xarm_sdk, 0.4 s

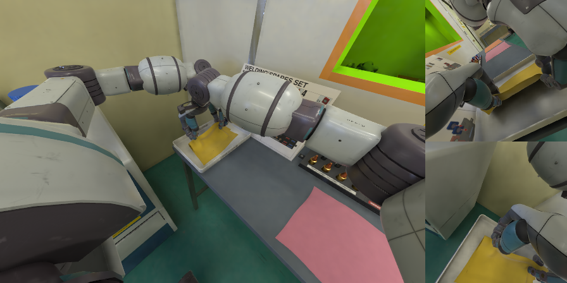R 463 455 63, 0 -20 -98, 0 98 -20, 0, tips 22 55 150, 30 67 153, 6 66 154. L 613 444 57, 0 -19 -98, -1 98 -19, 0, tips 22 -50 154, 29 -68 156, 6 -61 155. Base. Head 48 45. Camera 218 60 487, 47 53 -71, 74 -67 0
right.set_servo_cartesian([463.4, 455.2, 63.2, -168.5, 0.1, -180.0])
right.set_gripper_position(0)
right.move_thumb(21.6, 54.8, 150.3)
right.move_index(30.3, 66.8, 152.6)
right.move_middle(6.2, 66.4, 153.7)
left.set_servo_cartesian([613.3, 443.6, 57.1, -169.2, 0.0, -179.5])
left.set_gripper_position(0)
left.move_thumb(21.8, -50.1, 154.3)
left.move_index(29.3, -67.9, 155.5)
left.move_middle(6.1, -61.3, 154.7)
base.move(0.0, 0.0, 0.0)
head.move(47.9, 45.0)

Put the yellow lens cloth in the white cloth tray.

right.set_servo_cartesian([463.2, 480.4, 38.9, -166.8, 0.3, -179.9])
right.move_thumb(23.9, 68.0, 145.0)
right.move_index(29.0, 57.9, 149.5)
right.move_middle(6.7, 60.0, 150.5)
left.set_servo_cartesian([613.2, 467.4, 35.3, -167.2, 0.0, -179.3])
left.move_thumb(24.5, -77.9, 142.8)
left.move_index(29.3, -48.7, 147.4)
left.move_middle(6.8, -52.0, 149.8)
base.move(0.0, -0.2, 0.0)
